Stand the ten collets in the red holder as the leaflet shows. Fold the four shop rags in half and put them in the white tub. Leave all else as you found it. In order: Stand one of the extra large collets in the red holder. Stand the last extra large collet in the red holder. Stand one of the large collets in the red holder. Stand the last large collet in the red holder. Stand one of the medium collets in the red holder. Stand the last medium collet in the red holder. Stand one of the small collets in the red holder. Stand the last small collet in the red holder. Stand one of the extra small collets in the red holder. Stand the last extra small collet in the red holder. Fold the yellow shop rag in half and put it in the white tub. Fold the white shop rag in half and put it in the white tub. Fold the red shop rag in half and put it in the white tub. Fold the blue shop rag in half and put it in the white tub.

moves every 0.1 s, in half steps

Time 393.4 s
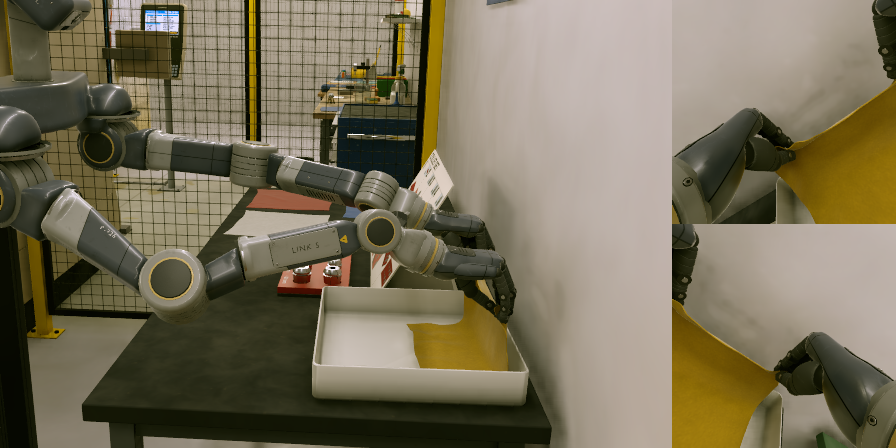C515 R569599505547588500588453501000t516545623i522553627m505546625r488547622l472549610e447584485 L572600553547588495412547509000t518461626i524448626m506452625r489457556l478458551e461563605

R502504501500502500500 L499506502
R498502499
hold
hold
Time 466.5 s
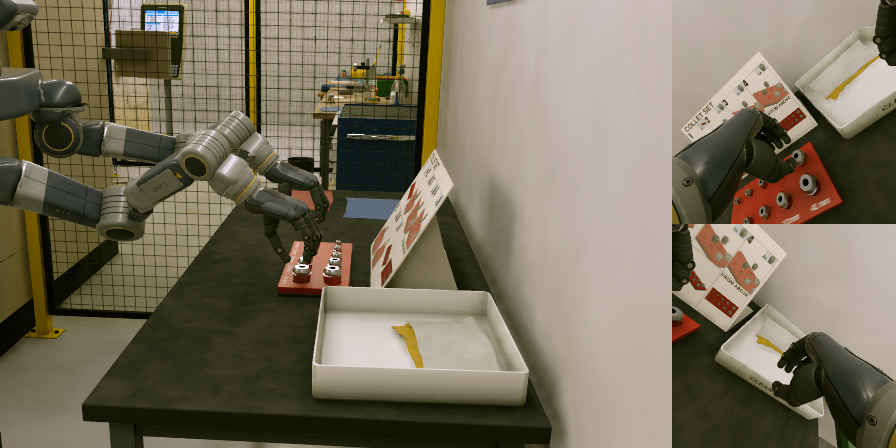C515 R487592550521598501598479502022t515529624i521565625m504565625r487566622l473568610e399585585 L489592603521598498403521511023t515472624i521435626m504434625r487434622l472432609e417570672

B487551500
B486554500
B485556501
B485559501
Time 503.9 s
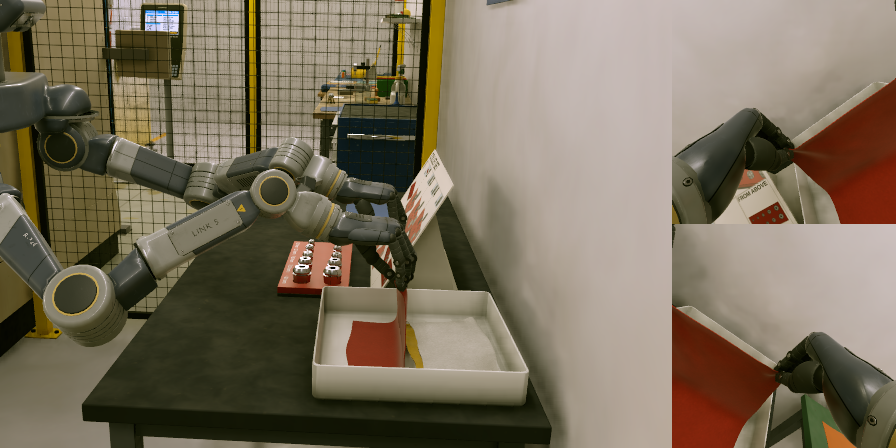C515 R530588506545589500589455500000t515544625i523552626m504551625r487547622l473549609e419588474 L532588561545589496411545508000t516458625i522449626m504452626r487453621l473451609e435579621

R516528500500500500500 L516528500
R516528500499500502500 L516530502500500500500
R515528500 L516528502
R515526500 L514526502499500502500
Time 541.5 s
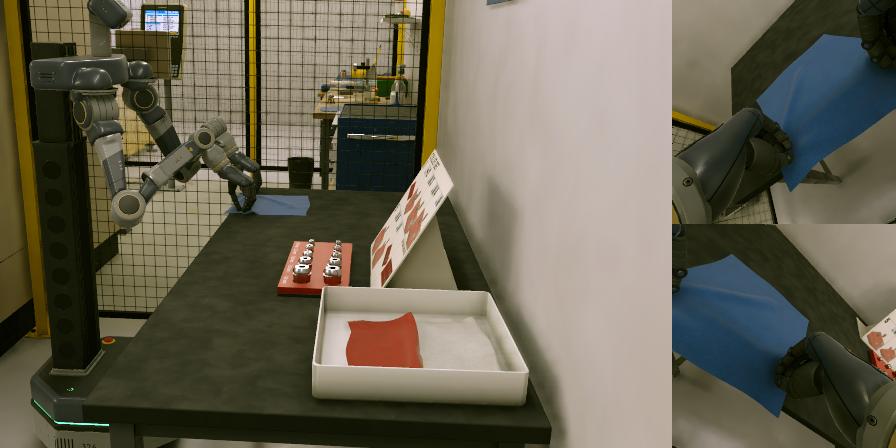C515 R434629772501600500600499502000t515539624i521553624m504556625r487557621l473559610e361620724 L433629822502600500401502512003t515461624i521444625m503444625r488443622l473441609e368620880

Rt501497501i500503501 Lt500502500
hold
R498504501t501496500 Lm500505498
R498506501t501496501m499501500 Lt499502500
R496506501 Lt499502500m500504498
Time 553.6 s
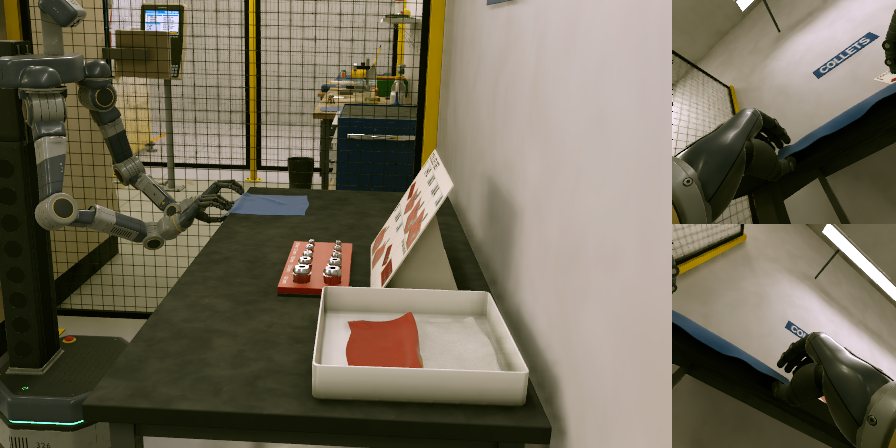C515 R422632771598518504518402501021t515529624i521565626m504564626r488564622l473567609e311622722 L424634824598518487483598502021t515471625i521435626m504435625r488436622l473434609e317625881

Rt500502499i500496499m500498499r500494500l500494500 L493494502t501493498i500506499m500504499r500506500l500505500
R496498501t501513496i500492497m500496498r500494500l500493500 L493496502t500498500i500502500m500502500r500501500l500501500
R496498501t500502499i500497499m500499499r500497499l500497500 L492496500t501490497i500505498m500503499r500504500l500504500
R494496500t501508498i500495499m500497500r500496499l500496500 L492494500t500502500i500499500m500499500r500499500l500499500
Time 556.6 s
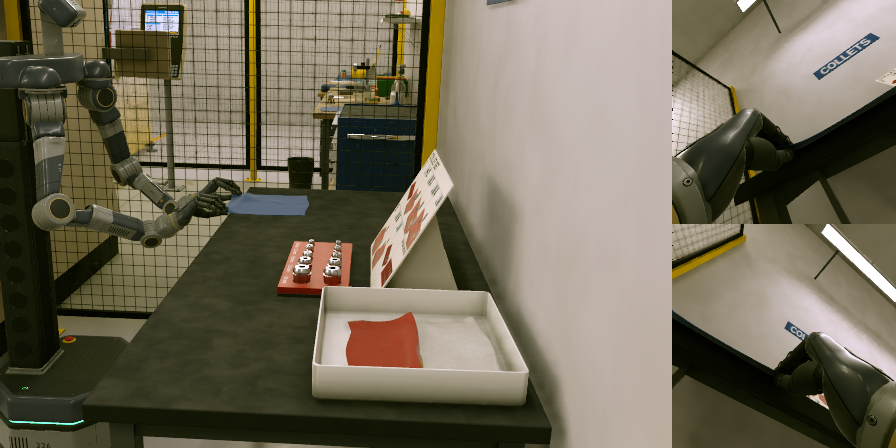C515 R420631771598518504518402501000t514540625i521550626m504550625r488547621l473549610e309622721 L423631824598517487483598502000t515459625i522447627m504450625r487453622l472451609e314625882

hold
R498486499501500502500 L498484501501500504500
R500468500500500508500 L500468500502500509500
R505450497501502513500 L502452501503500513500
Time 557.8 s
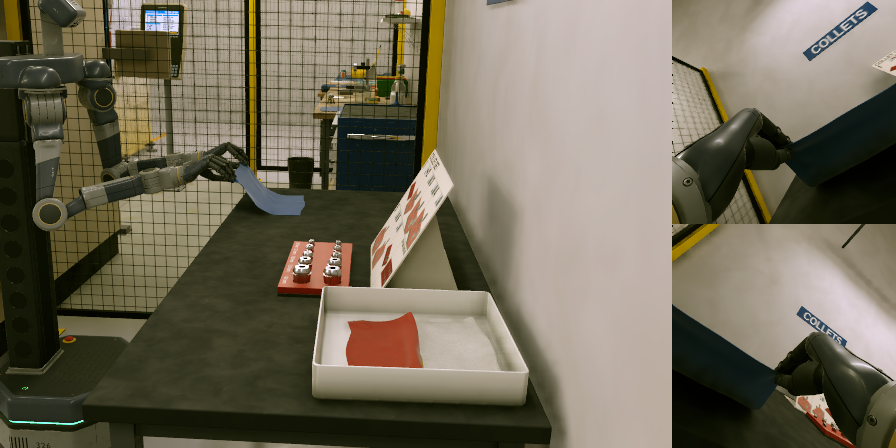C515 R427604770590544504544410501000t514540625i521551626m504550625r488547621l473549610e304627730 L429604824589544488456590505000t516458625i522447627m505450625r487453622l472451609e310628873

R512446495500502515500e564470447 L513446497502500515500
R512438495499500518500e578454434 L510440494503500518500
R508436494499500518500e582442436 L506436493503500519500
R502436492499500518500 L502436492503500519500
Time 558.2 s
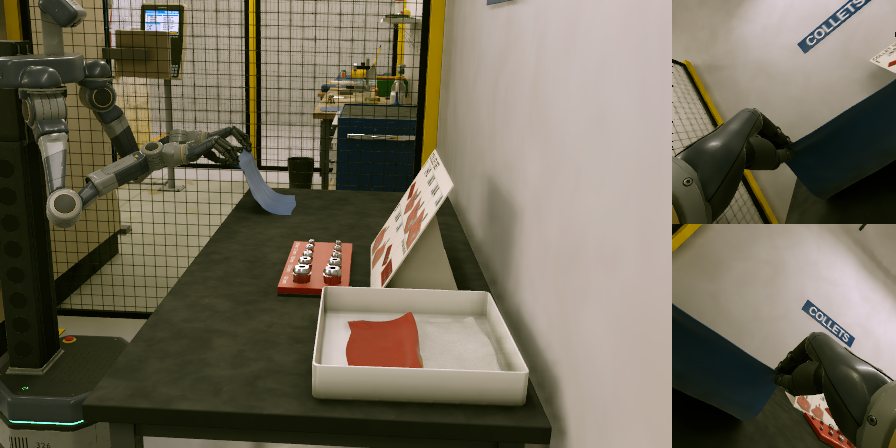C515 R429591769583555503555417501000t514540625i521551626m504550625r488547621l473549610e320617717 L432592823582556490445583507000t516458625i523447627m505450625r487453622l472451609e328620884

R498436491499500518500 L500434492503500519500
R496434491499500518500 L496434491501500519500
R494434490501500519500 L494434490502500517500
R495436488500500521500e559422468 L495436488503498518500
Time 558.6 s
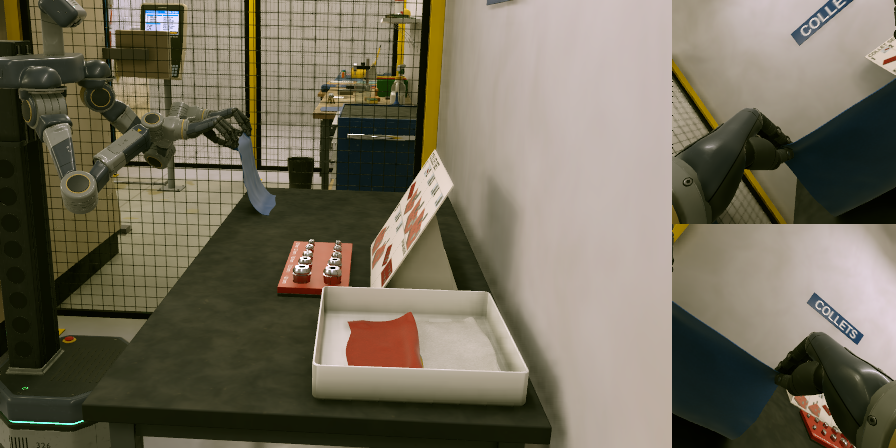C515 R429578767575567503567425501000t514540625i521551626m504550625r488547621l473549610e334603709 L432578821574567490434574508000t516458625i523447627m505450625r487453622l472451609e346607887

R491436487499500518500e551422473 L494436486503498519500
R488436482499500518500e541428478 L488436484501500519500
R483440481499500518500e533432484 L483438481502500517500
R479442478499500518500e525434484 L481442478503500518500
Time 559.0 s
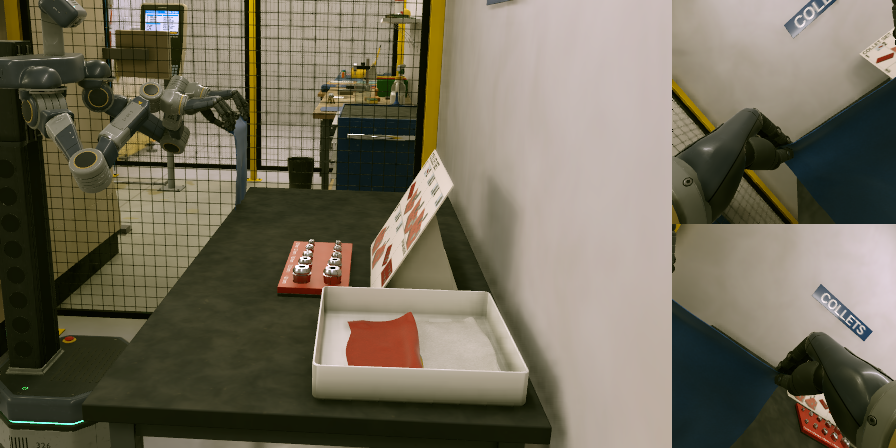C515 R426565763564577502577436502000t514540625i521551626m504550625r488547621l473549610e344587704 L429565817564577492424564509000t516458625i523447627m505450625r487453622l472451609e360592883

R478444475499500518500 L478444475503500519500
R476446473499502518500 L474446474503498519500
R476452473500502516500 L476452475502498517500
R477458477500500515500 L479458478503500513500
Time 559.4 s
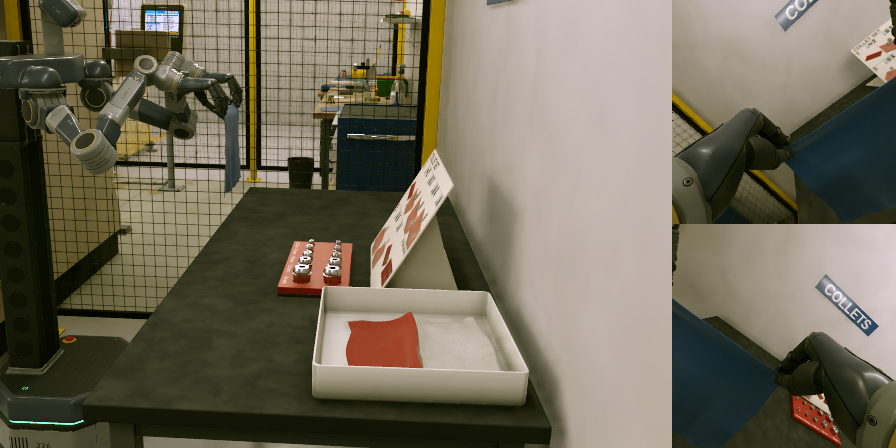C515 R422555758554584501584446502000t514540625i521551626m504550625r488547621l473549610e347574701 L425555812553584494416554510000t516458625i523447627m505450625r487453622l472451609e369578874

R482466483499500512500 L483466485501500511500
R488476490500500508500 L488474490502500509500
R493488496 L493486496501500504500
R496494499499500502500
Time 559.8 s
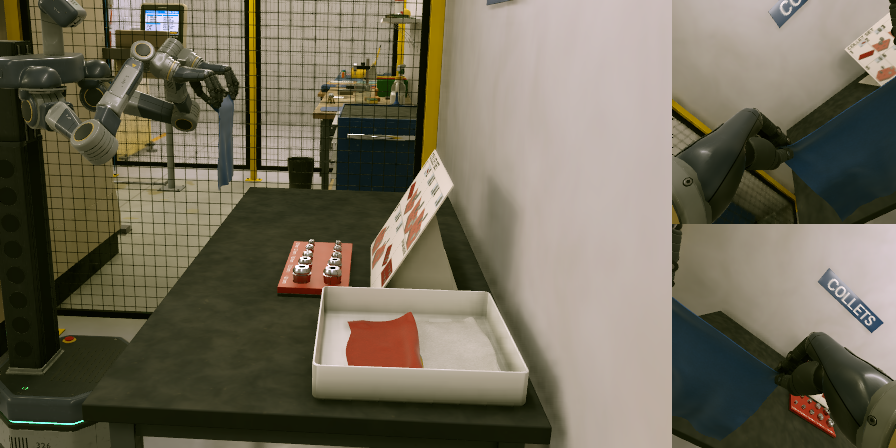C515 R419549755547588502588452502000t514540625i521551626m504550625r488547621l473549610e348569700 L421548809546588495412547511000t516458625i523447627m505450625r487453622l472451609e372571869

hold
hold
hold
hold
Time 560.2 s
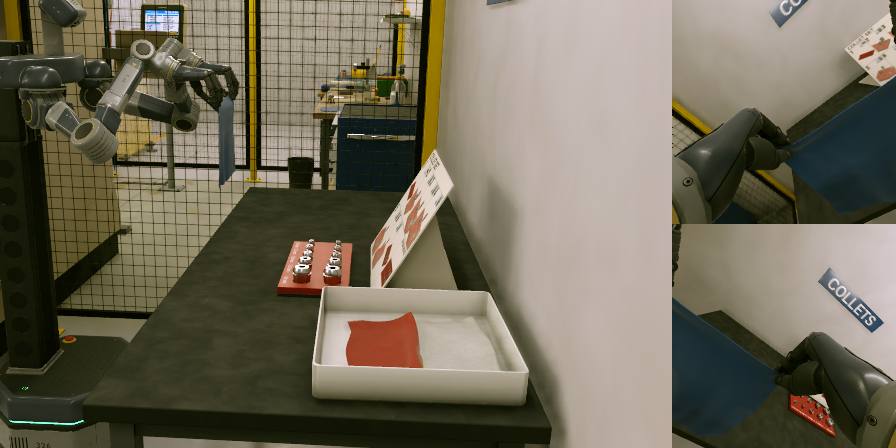C515 R419548755547588501588453502000t514540625i521551626m504550625r488547621l473549610e348568700 L421548809547588495412547511000t516458625i523447627m505450625r487453622l472451609e372571869

L497498503
hold
hold
hold
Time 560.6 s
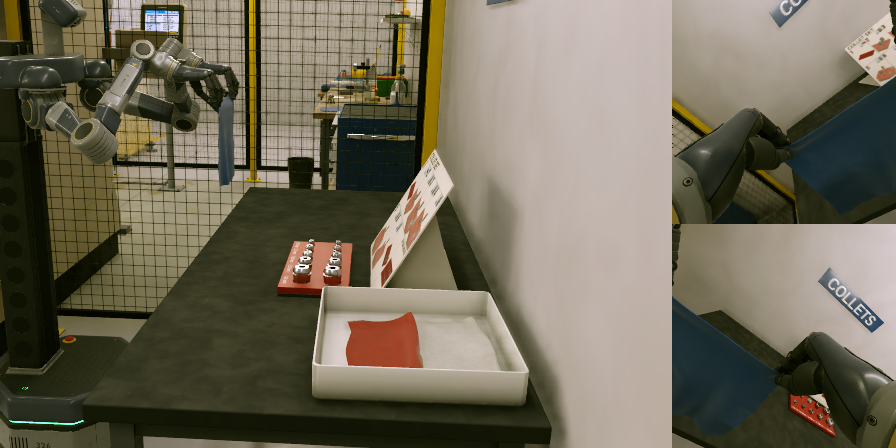C515 R419549755547588501588453502000t514540625i521551626m504550625r488547621l473549610e348569700 L421548809547588495412547511000t516458625i523447627m505450625r487453622l472451609e372571869

hold
hold
hold
hold
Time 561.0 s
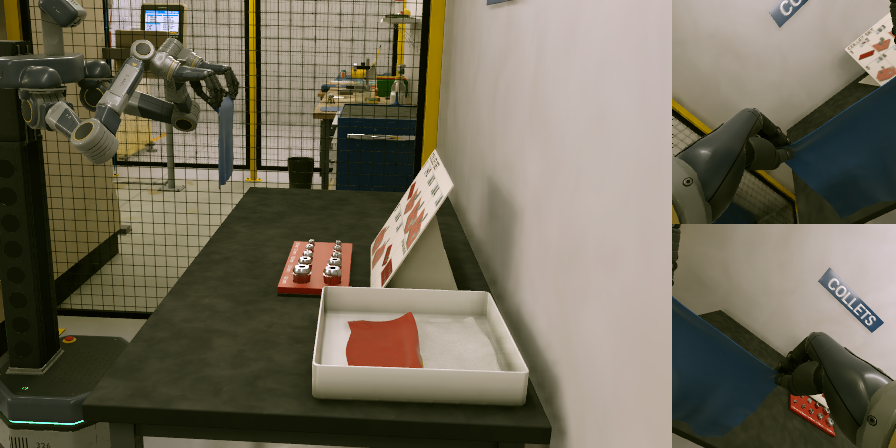C515 R419549755547588501588453502000t514540625i521551626m504550625r488547621l473549610e348569700 L421548809547588495412547511000t516458625i523447627m505450625r487453622l472451609e372571869

hold
hold
hold
hold
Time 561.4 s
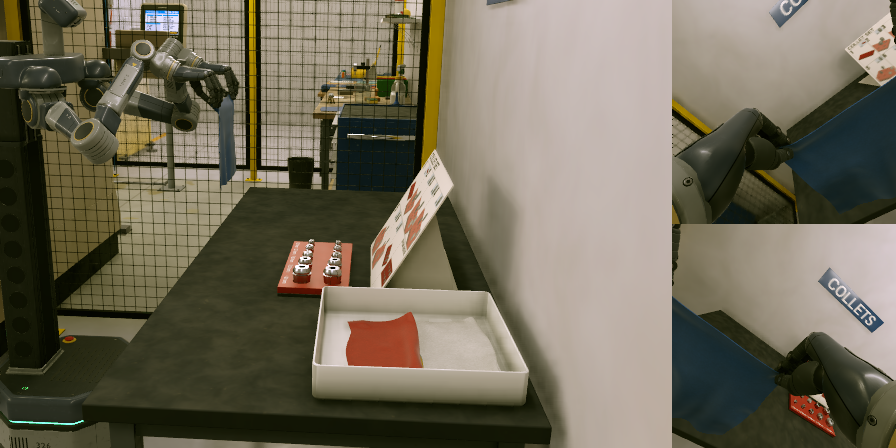C515 R419549755547588501588453502000t514540625i521551626m504550625r488547621l473549610e348569700 L421548809547588495412547511000t516458625i523447627m505450625r487453622l472451609e372571869

hold
hold
hold
hold
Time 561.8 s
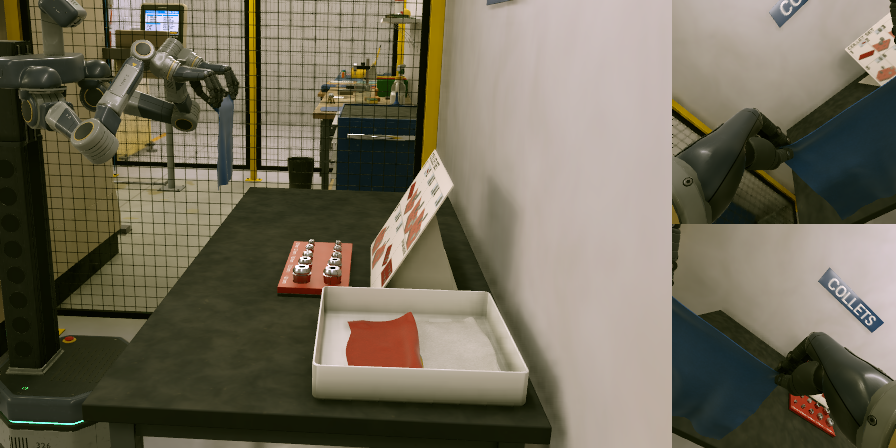C515 R419549755547588501588453502000t514540625i521551626m504550625r488547621l473549610e348569700 L421548809547588495412547511000t516458625i523447627m505450625r487453622l472451609e372571869

hold
hold
hold
hold
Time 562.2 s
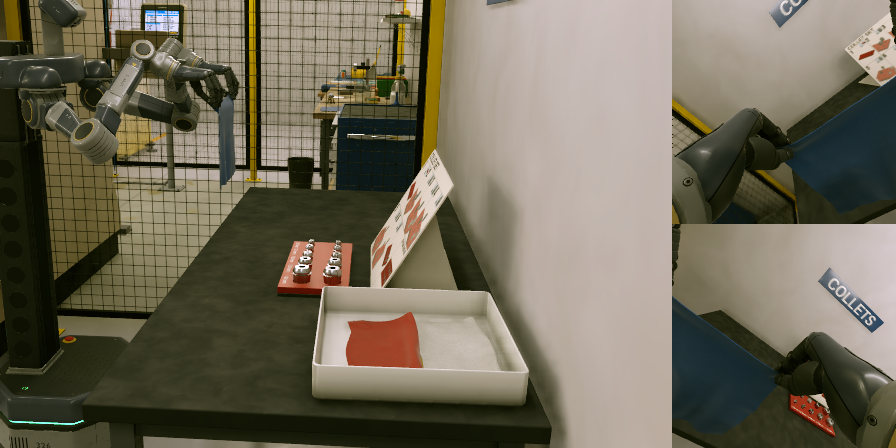C515 R419549755547588501588453502000t514540625i521551626m504550625r488547621l473549610e348569700 L421548809547588495412547511000t516458625i523447627m505450625r487453622l472451609e372571869

hold
hold
hold
hold
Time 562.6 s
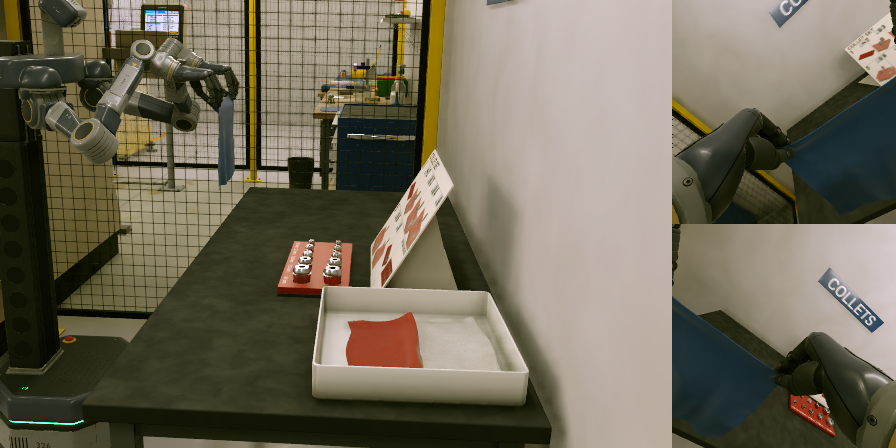C515 R419549755547588501588453502000t514540625i521551626m504550625r488547621l473549610e348569700 L421548809547588495412547511000t516458625i523447627m505450625r487453622l472451609e372571869

hold
hold
hold
B501498500
B502494500
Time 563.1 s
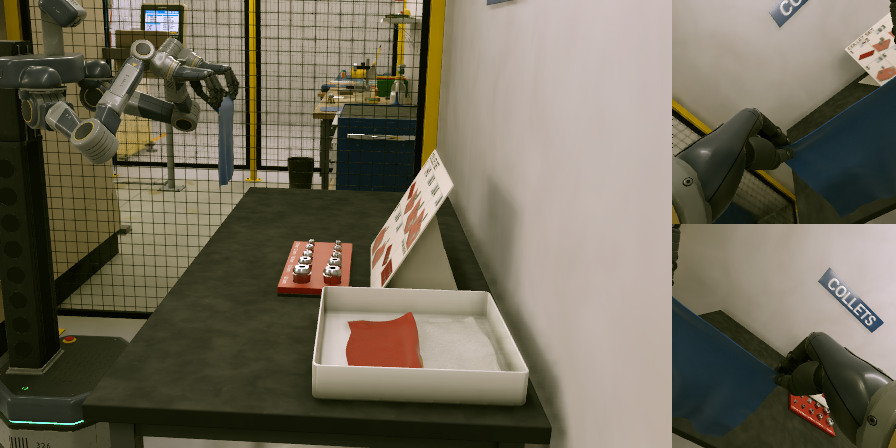C515 R419548755547588501588453502000t514540625i521551626m504550625r488547621l473549610e348569700 L421548809547588495412547511000t516458625i523447627m505450625r487453622l472451609e372571869

B503490500
L499500498 B504485500
B506480500
B507476500
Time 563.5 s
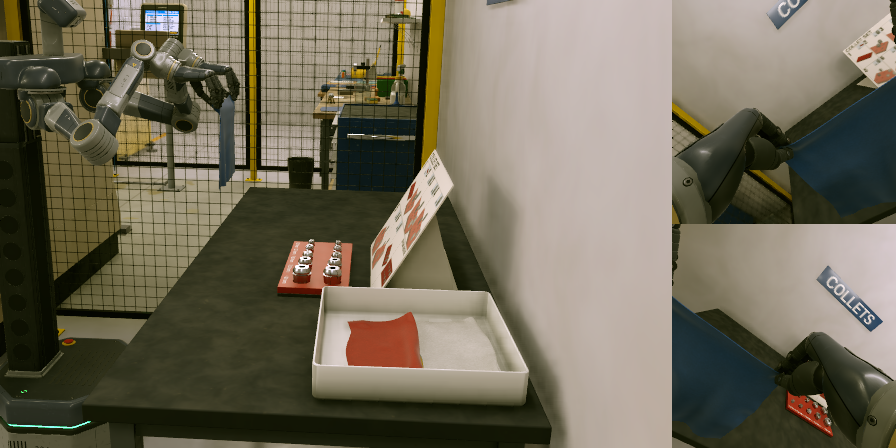C515 R420548749547588501588453502000t514540625i521551626m504550625r488547621l473549610e350569693 L423548803547588495412547511000t516458625i523447627m505450625r487453622l472451609e374571863

B508472500
B509468500
B511464500
B512460500
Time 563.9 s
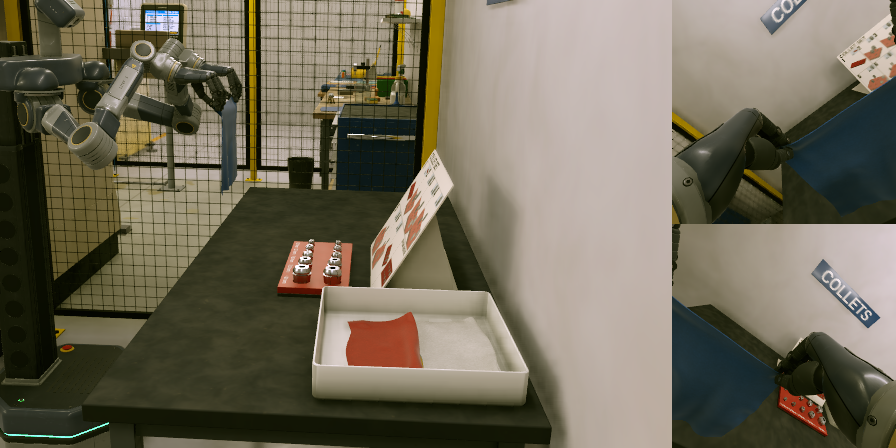C515 R424548735547588501588453502000t514540625i521551626m504550625r488547621l473549610e354569680 L427548789547588495412547511000t516458625i523447627m505450625r487453622l472451609e378571849

B513457500
B513453500
B514450500
B516447500
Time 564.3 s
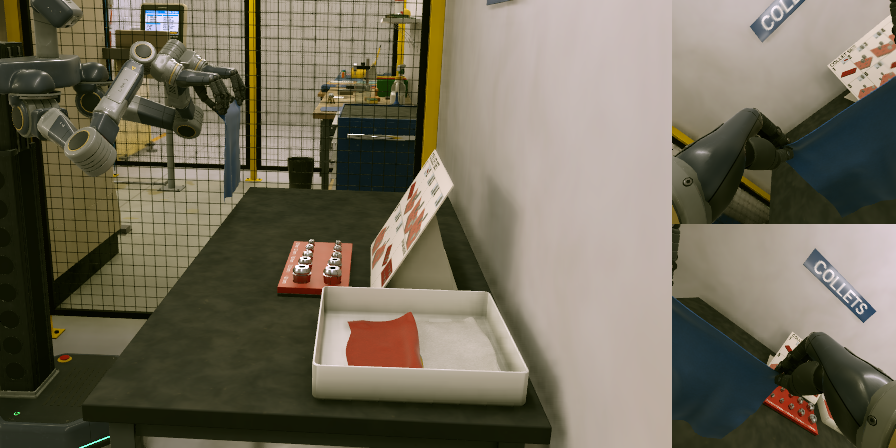C515 R429549714547588501588453502000t514540625i521551626m504550625r488547621l473549610e359569659 L432548768547588495412547511000t516458625i523447627m505450625r487453622l472451609e383571828

B517444499
B517441500
B518439500
B519437500
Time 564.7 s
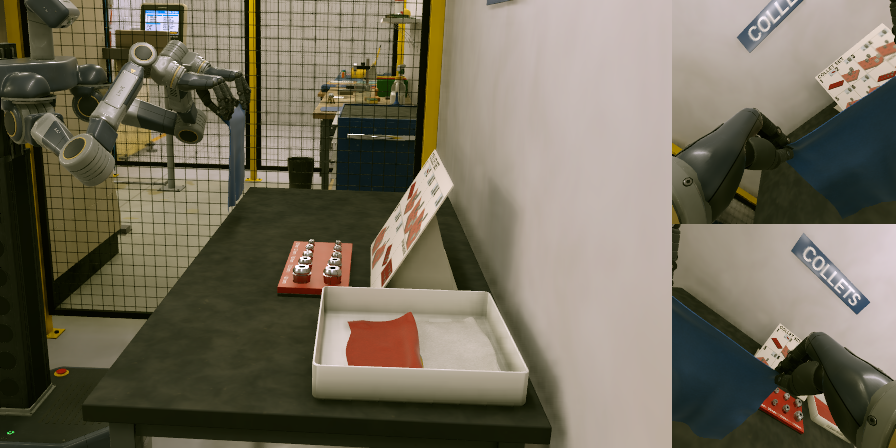C515 R436549688547588501588453502000t514540625i521551626m504550625r488547621l473549610e366569633 L439548742547588495412547511000t516458625i523447627m505450625r487453622l472451609e390571802

B519435500
B520433500
B520432500
B520431500
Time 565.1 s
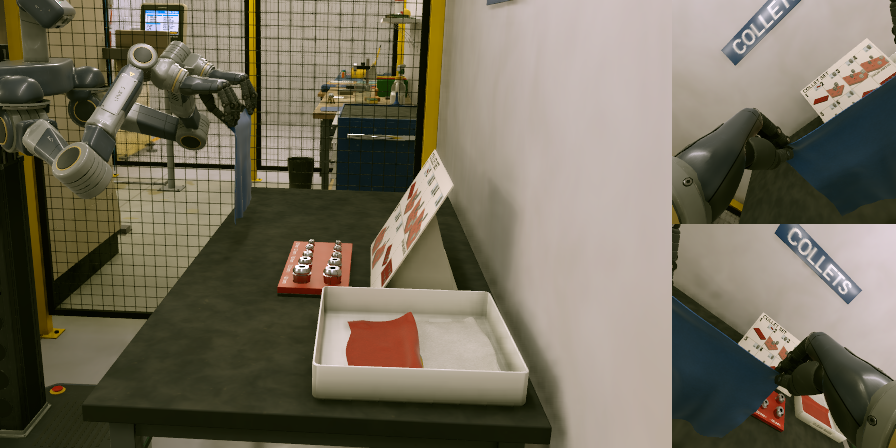C515 R444548658547588501588453502000t514540625i521551626m504550625r488547621l473549610e374569603 L447548712547588495412547511000t516458625i523447627m505450625r487453622l472451609e398571772

B520430500
B521429500
B521429499
B521430499
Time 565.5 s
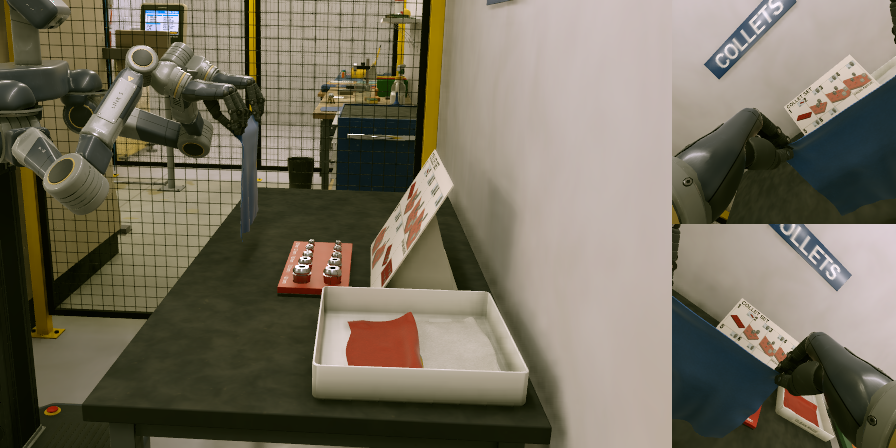C515 R452548626547588501588453502000t514540625i521551626m504550625r488547621l473549610e382569572 L455548680547588495412547511000t516458625i523447627m505450625r487453622l472451609e406571741

B520431500
B520431500
B520431500
B520433500
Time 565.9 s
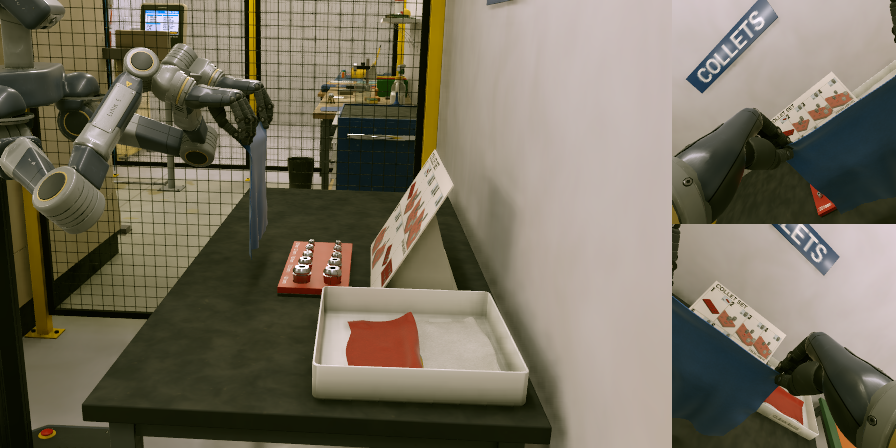C515 R460548595547588501588453502000t514540625i521551626m504550625r488547621l473549610e390569541 L463548649547588495412547511000t516458625i523447627m505450625r487453622l472451609e414571710

B520435500
B519437500
B518438500
B517441500
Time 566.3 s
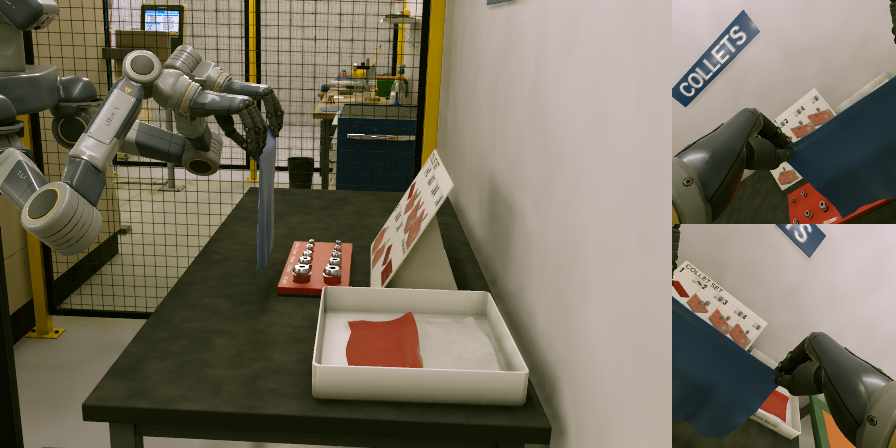C515 R468549567547588501588453502000t514540625i521551626m504550625r488547621l473549610e397569512 L471549621546588495412547511000t516458625i523447627m505450625r487453622l472451609e421571681

B517443500
B516446500
B515449500
B514453500
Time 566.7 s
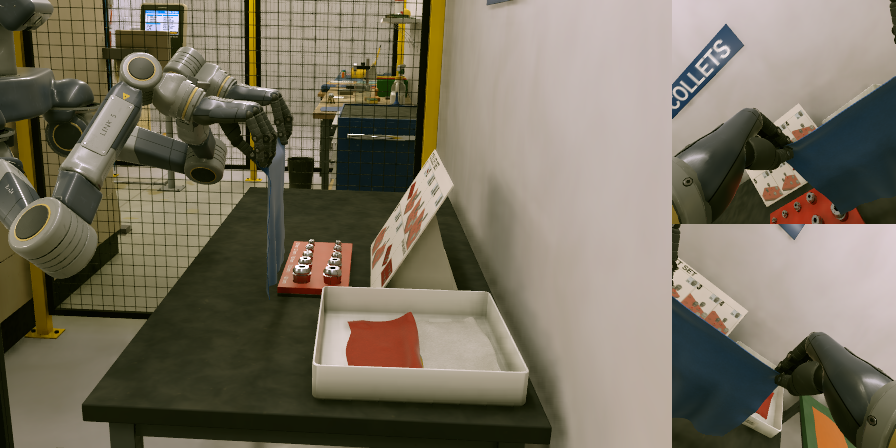C515 R474549542547588501588453502000t514540625i521551626m504550625r488547621l473549610e404569488 L477548596547588495412547511000t516458625i523447627m505450625r487453622l472451609e428571657

B513456500
B512460500
R497498503 B510464500
B509467500
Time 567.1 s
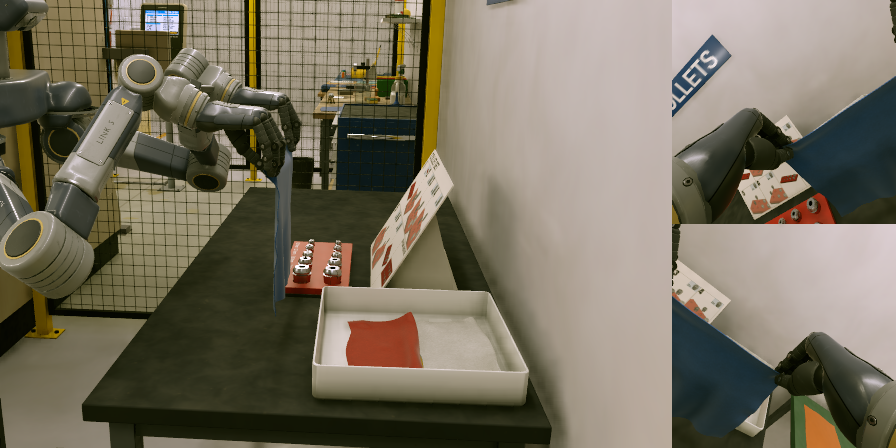C515 R479549524547588501588453502000t514540625i521551626m504550625r488547621l473549610e408568470 L482548578547588495412547511000t516458625i523447627m505450625r487453622l472451609e432571639

B508471500
B508476500
B506480500
B505484500
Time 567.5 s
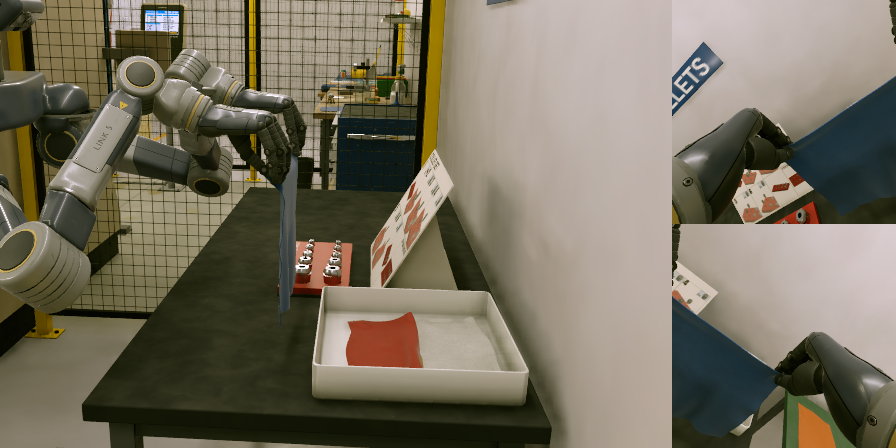C515 R482549513547588501588453502000t514540625i521551626m504550625r488547621l473549610e411568458 L485548567547588495412547511000t516458625i523447627m505450625r487453622l472451609e435571627

B503489500
B502494500
hold
hold
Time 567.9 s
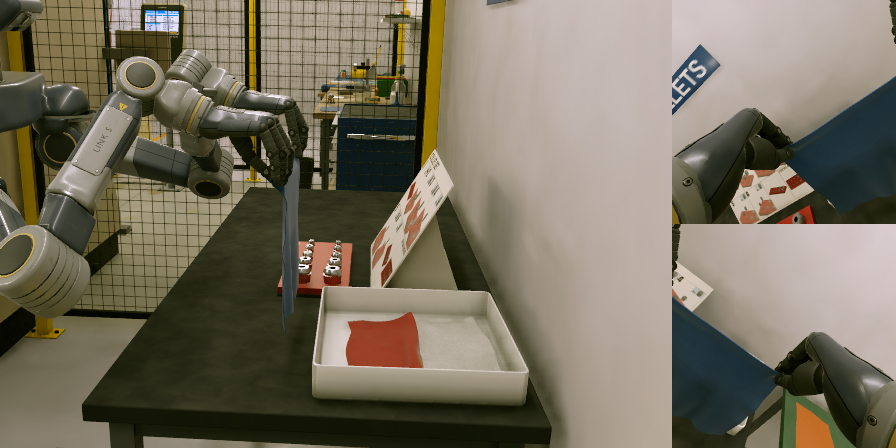C515 R482549509547588501588453502000t514540625i521551626m504550625r488547621l473549610e412568455 L485548563547588495412547511000t516458625i523447627m505450625r487453622l472451609e436571624

hold
hold
hold
hold
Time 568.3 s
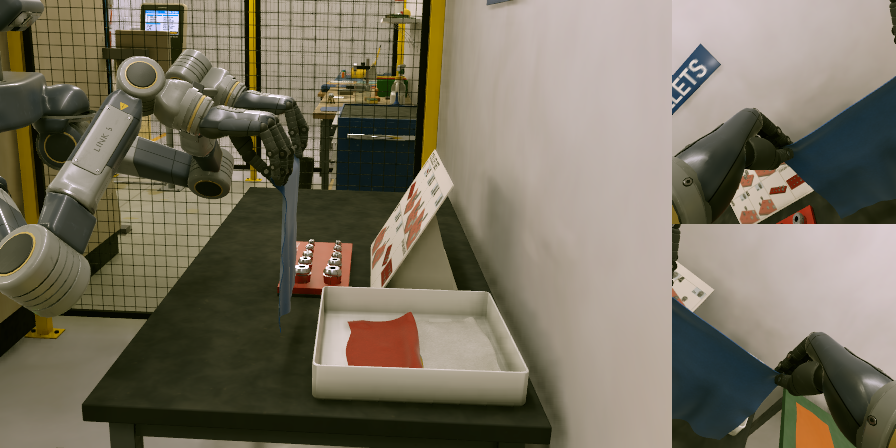C515 R483549510547588501588453502000t514540625i521551626m504550625r488547621l473549610e412569455 L485548564547588495412547511000t516458625i523447627m505450625r487453622l472451609e436571624

R498498501
R497498503
hold
hold
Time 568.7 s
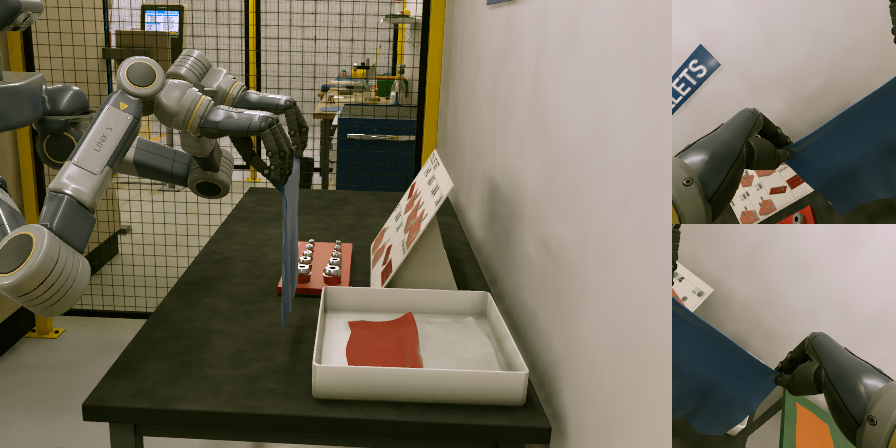C515 R483549510547588501588453502000t514540625i521551626m504550625r488547621l473549610e412569455 L485548564547588495412547511000t516458625i523447627m505450625r487453622l472451609e436571624

hold
hold
hold
hold
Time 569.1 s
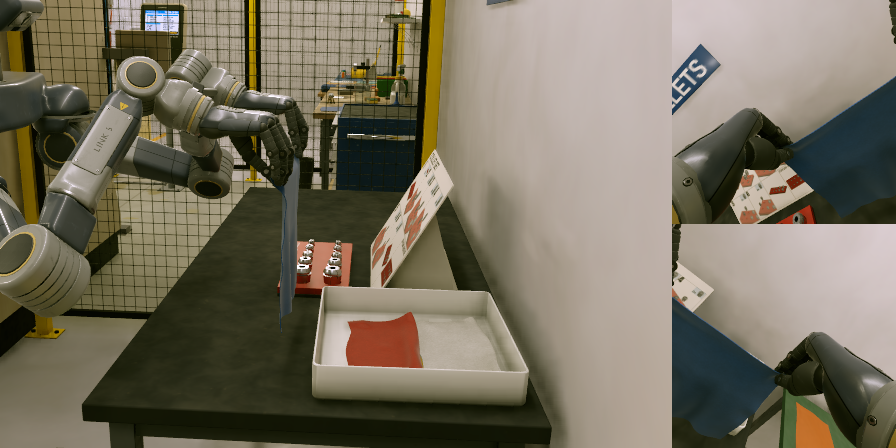C515 R483549510547588501588453502000t514540625i521551626m504550625r488547621l473549610e412568455 L485548564547588495412547511000t516458625i523447627m505450625r487453622l472451609e436571624

hold
hold
hold
hold
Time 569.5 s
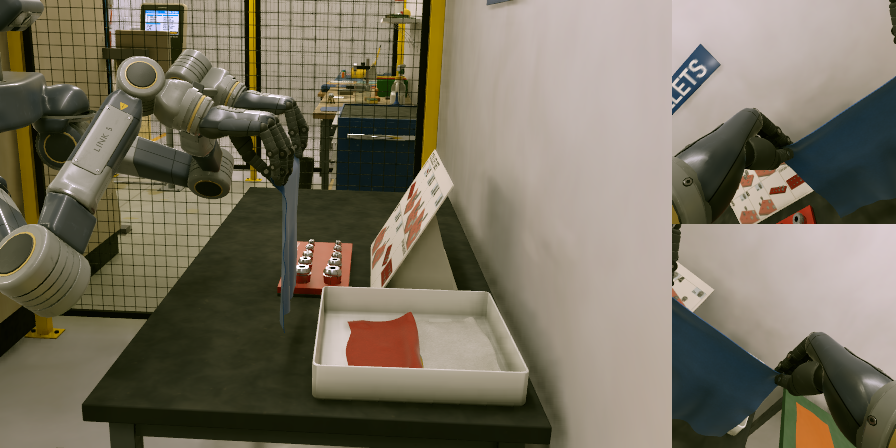C515 R483549510547588501588453502000t514540625i521551626m504550625r488547621l473549610e412568455 L485548564547588495412547511000t516458625i523447627m505450625r487453622l472451609e436571624

hold
hold
R504498499 L504500501
R513498499 L513500499
R523498498 L521500498
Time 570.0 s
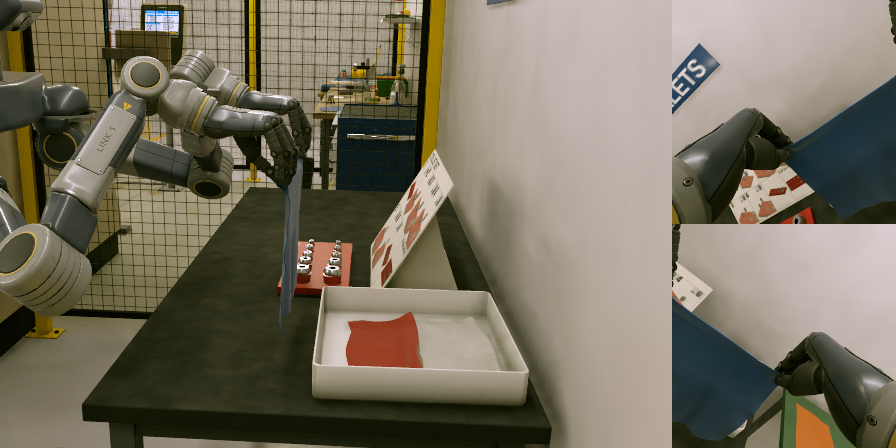C515 R485549510547588501588453502000t514540625i521551626m504550625r488547621l473549610e413568456 L488549563546588495412547511000t516458625i523447627m505450625r487453622l472451609e436571624

R530498498 L528500497500498500500
R530498498 L532502498
R530498498 L532502496
R530496498 L530500496
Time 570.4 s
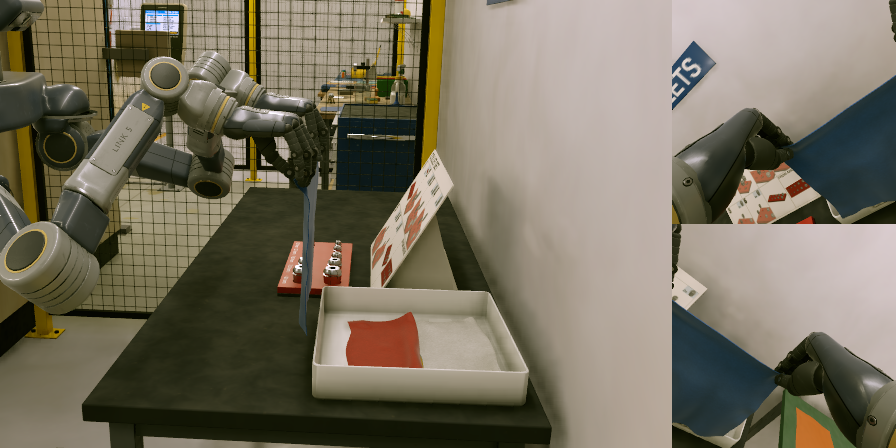C515 R492548509547588501588453502000t514540625i521551626m504550625r488547621l473549610e414568457 L495549562546589495412546510000t516458625i523447627m505450626r487453622l472451609e437571623

R530496498 L530500498
R530498498 L530502498499498498500
R532498498500502500500e510492509 L530502496
R530502498e507494506 L528506495500498500500
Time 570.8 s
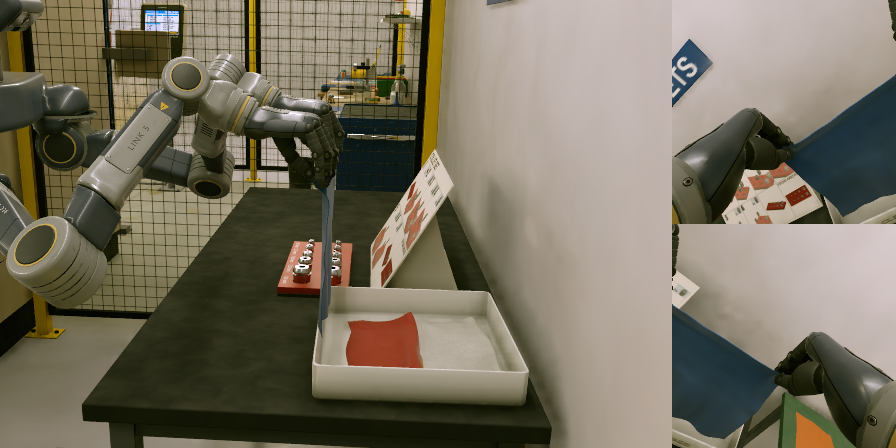C515 R500548508546589501589454501000t514540625i521551626m504550625r488547621l473549610e416567459 L502550561547588495412547509000t516458625i523447627m505450626r487453622l472451609e437570621

R529506500 L528510497
R525514499 L525516499
R523518500 L521520500
R518522501 L516524500
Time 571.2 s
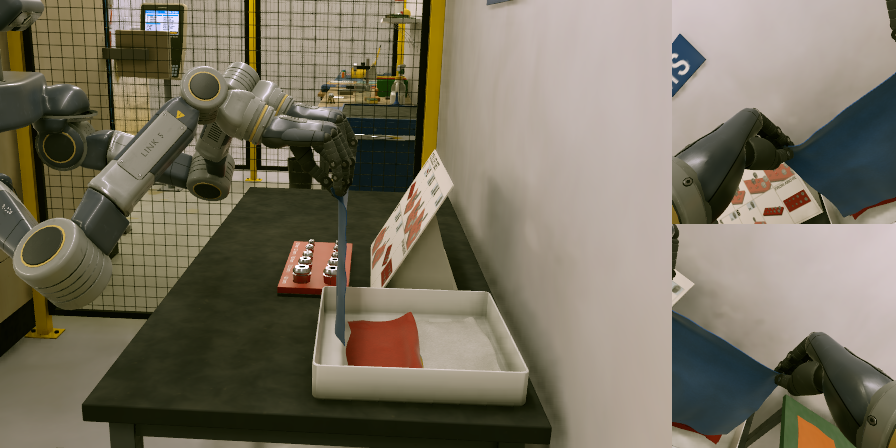C515 R506552507546589501589454501000t514540625i521551626m504550625r488547621l473549610e418568461 L508554561546588496412547509000t516458625i523447627m505450626r487453622l472451609e437571620

R514526502 L515526500498498499500
R510526501499502498500 L512526501e497512503
R508524500 L508524500e498506506
R506518502 L506518502e497510503
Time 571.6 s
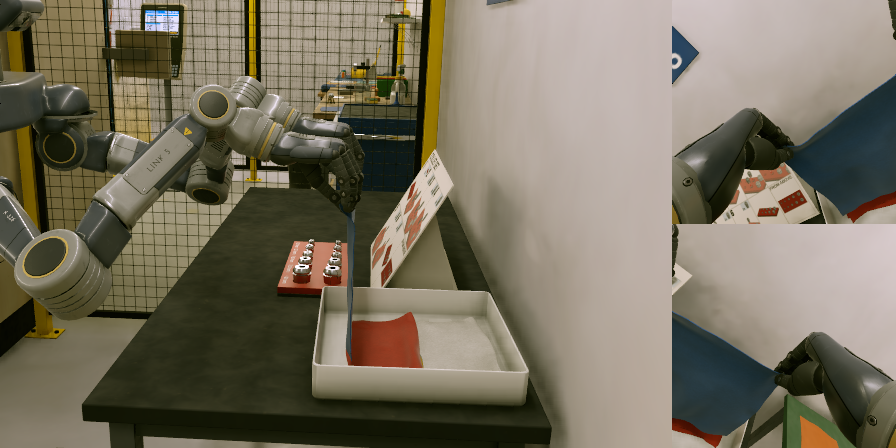C515 R509558507547588500588453500000t514540625i521551626m504550625r488547621l473549610e417572462 L511560560546588496412547508000t516458625i523447627m505450626r487453622l472451609e436574621

R504510501 L503510503
R501504502 L501506502
L499502502
R498500501
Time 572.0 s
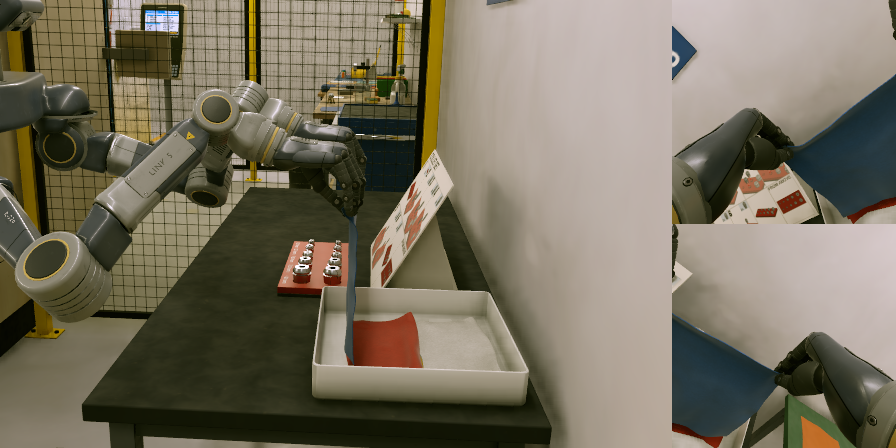C515 R509559507547588500588453500000t514540625i521551626m504550625r488547621l473549610e417573462 L512561560547588496412547508000t516458625i523447627m505450626r487453622l472451609e436575621

hold
hold
hold
hold
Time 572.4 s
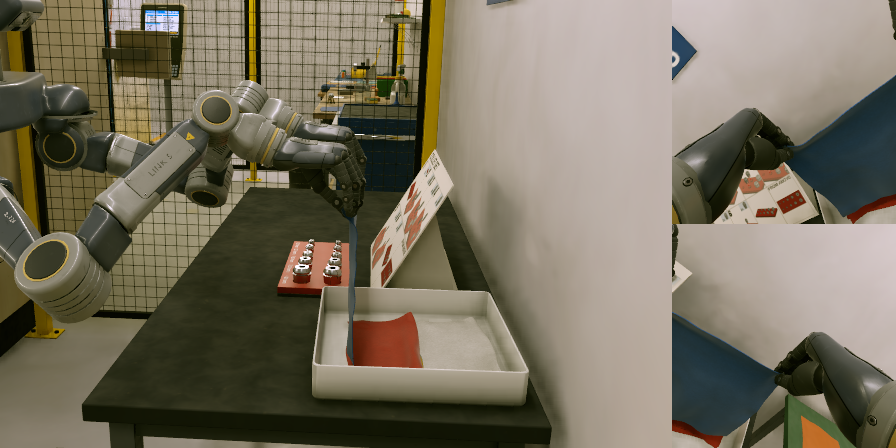C515 R509559507547588500588453500000t514540625i521551626m504550625r488547621l473549610e417573462 L512561560547588496412547508000t516458625i523447627m505450626r487453622l472451609e436575621

hold
hold
hold
hold
hold
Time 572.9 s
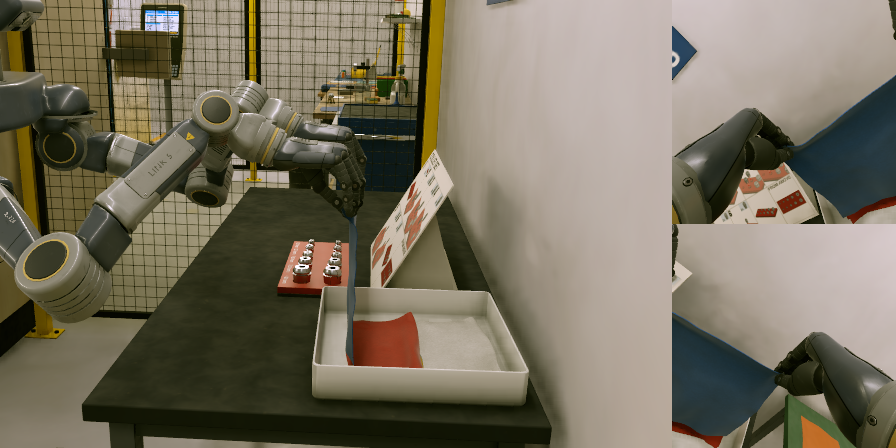C515 R509559507547588500588453500000t514540625i521551626m504550625r488547621l473549610e417573462 L512561560547588496412547508000t516458625i523447627m505450626r487453622l472451609e436575621

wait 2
R498504501 L498504501
R499510502 L499512502500498500500
R506518502 L506518502
R510522501 L510520501
